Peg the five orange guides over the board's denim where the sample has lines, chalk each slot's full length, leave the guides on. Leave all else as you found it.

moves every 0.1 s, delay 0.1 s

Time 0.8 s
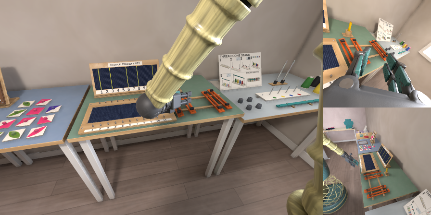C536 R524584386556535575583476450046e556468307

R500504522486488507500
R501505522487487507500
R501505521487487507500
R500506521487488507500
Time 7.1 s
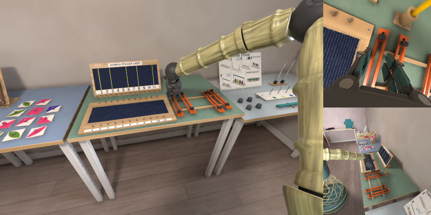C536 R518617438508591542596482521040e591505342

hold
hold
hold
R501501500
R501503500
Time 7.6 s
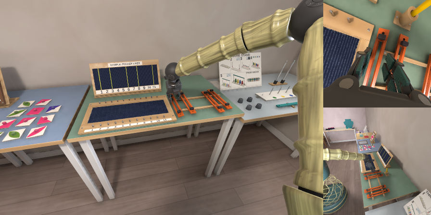C536 R518617438508591542596482521040e591505342

R501504500
R501505500
R501505500
R501506500
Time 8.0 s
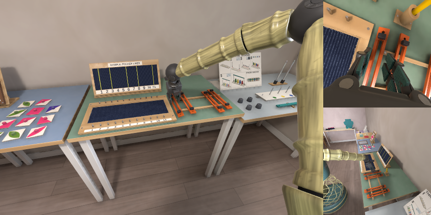C536 R519618438508591542596482521040e591506343

R501506500500501500500
R500505500
R500505500
R501504500
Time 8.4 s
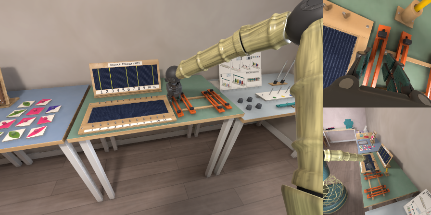C536 R519621438508591542596482520040e591507344

R501502500
hold
R499500499
hold
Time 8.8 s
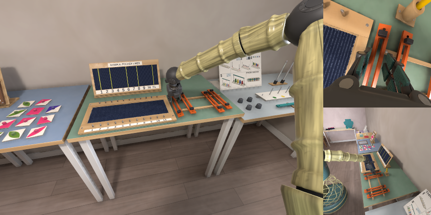C536 R520622438508591542596482520040e591507344

R500500500500500500485
R500499500
hold
hold
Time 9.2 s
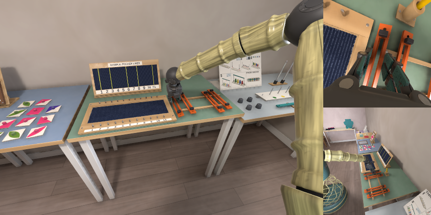C536 R520622438508591542596482520035e591507344

hold
hold
R499485500
R497470499
R483465495500500502500
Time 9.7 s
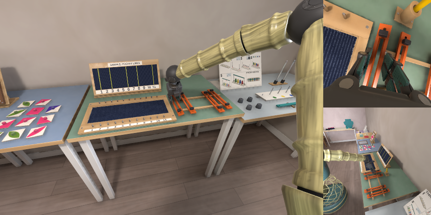C536 R519616438508591542596483520035e592505342

R467470492499500503500
R454481491499500504500
R447491489499500506500
R445496488499500507500
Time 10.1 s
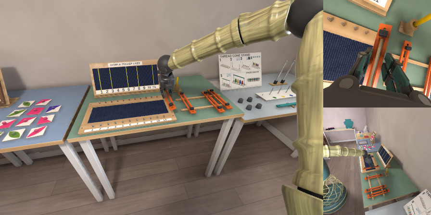C536 R501607434502591540597489520035e585502342

R445497488499500507500
R445498487498500507500
R444499487498500506500
R445500488499500506500e469501506
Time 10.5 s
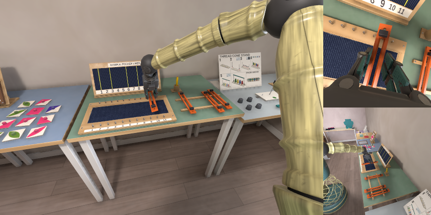C536 R477607428493592538598499520035e572503346

R444500487499499507500e469501505
R445501487499499507500e470504506
R446502488499500506500
R446503488499500506500
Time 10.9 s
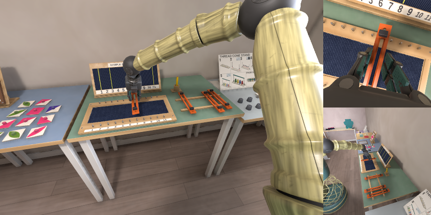C536 R452607423485592536598508520035e557504348

R445503487499500506500
R448503488500500505500
R453504490500500504500
R464507492499500504500
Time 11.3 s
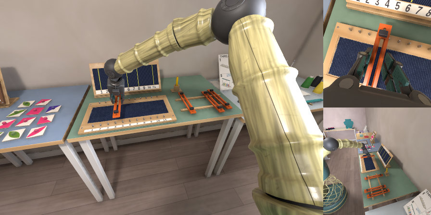C536 R430609417478591535597515520035e543508350

R475509495
R487512497500500502500
R496514498
R500509499
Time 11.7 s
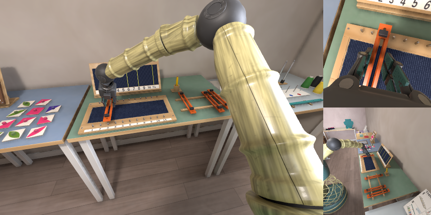C536 R422614415476591535596518520035e537511352

hold
R500499500
hold
hold
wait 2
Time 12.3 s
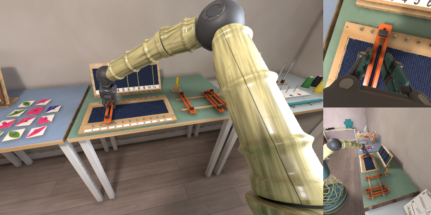C536 R422615416476591535596518520035e537512352

R501499500
hold
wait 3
R500501498500499500500
R499502496
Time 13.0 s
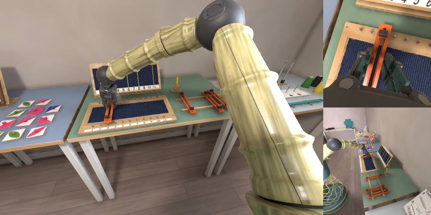C536 R423615416476591535596518520035e537512352

R499503497
R500504499
R500505499
R500504499
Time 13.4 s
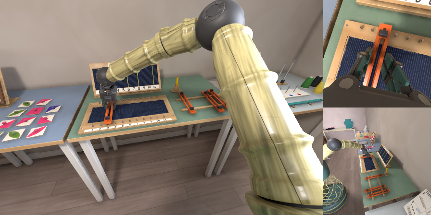C536 R423617415475591535596518520035e537512352

R500504500
R500505500
R501506500
R501505500
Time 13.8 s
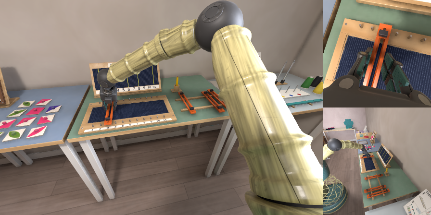C536 R422619415475590535596519521035e536513352

hold
hold
hold
R501500500500500500510
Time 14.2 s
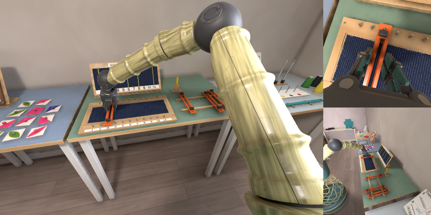C536 R422620415475590535596519521035e536513353

hold
hold
hold
hold
hold
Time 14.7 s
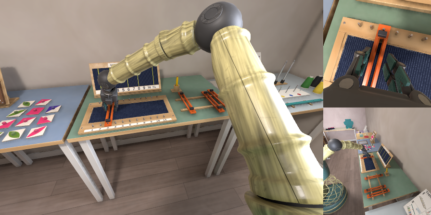C536 R423620415475590535596519521045e536513353

R500486500e501492495
R502471500e506486492
R515464501501500499500e519484492
R530469503501500498500e530484493
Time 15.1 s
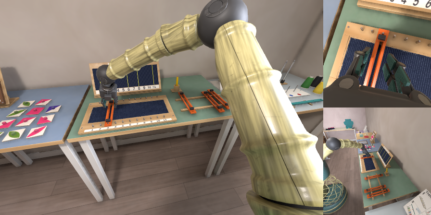C536 R425610415476590535596518521045e540508350

R544481507501500498500e537486493
R551493507501500498500
R554498507501500497500
R555498507501500497500
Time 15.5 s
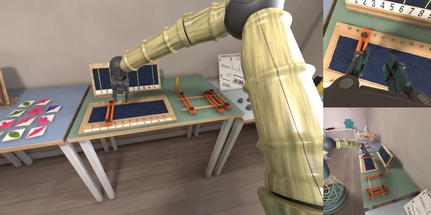C536 R447605418478590537597514521045e558503347

R555499507501500497500
R554499507501500497500
R554499507501500497500
R554498507502500497500e537495488
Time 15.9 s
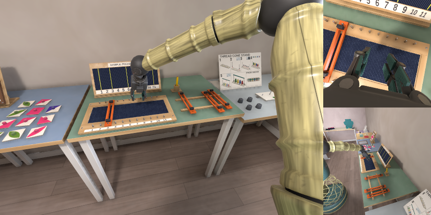C536 R468604421481590539597511522045e571502345

R554499507e536496487
R554499507501501497500e537499487
R555499507501501497500
R554500507502500497500
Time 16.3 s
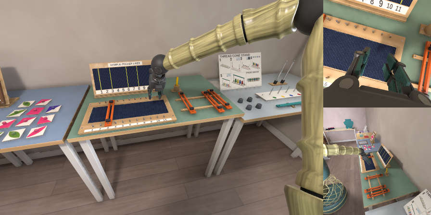C536 R495604425485590541597507521045e593501338

R554499507502500497500
R553499507
R554499508501500498500
R554500507501500497500
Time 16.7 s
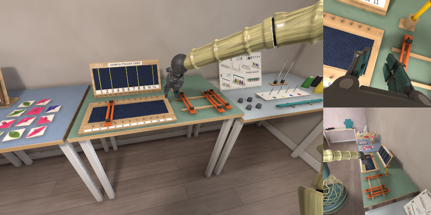C536 R519603428487589543598503522045e611504332

R550500506
R543499506501501498500
R534500504501501498500
R523500503
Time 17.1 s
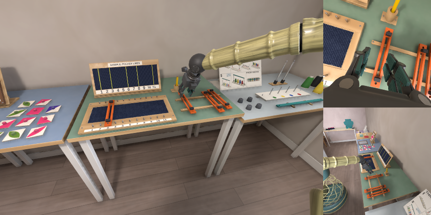C536 R538603431490589544598501521045e623508326

R511499501
R503499500
hold
hold
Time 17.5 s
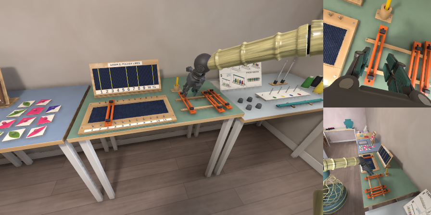C536 R542603431490589544598500521045e626509325

hold
R497507510
R496514521
R495520527
R496521524
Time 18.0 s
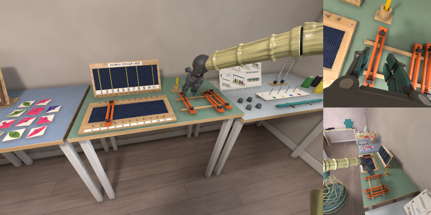C536 R541607438490589544598500521045e621512331

R497521515
R498521507
R499519503
R500516501
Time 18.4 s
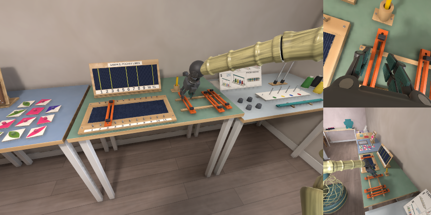C536 R539616443491589544598500521045e618515336

R500508499
hold
R499499499
R499500500500500500479
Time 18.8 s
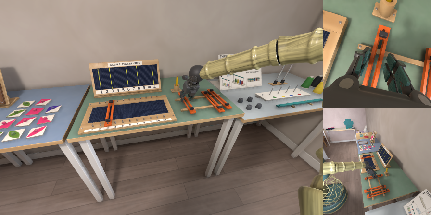C536 R539620444490589544598500521045e617516337

hold
hold
hold
hold
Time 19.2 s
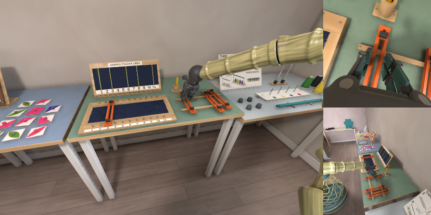C536 R539620444490589544598500521034e617516337

hold
R499485500
R496472499
R483468495
R467473491
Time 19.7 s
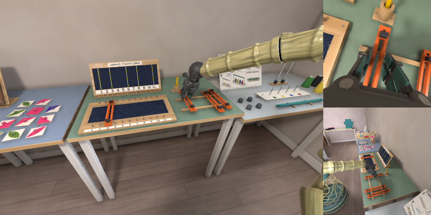C536 R538613443490589544598500521034e617513335

R455483489500500499500
R450492488e464481508
R449496487
R448497487
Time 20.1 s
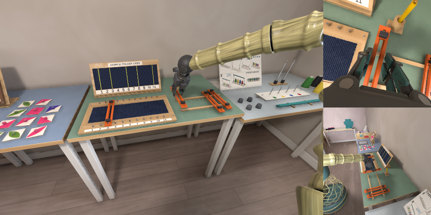C536 R521607439491589544598499521034e606507337

R449498487
R449499487
R448500486
R448501486
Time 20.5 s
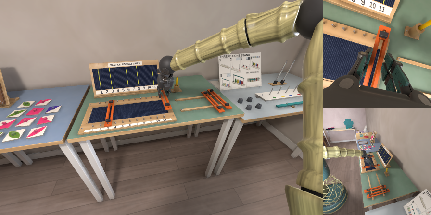C536 R496606432491589544598499521034e585502341

R449501487
R449502488
R449502488
R450504487
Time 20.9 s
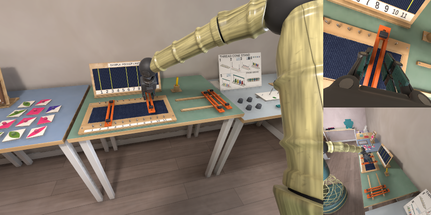C536 R473607427491589544598499521034e567500344

R453504488e460499502
R458504490
R468506491
R479509494
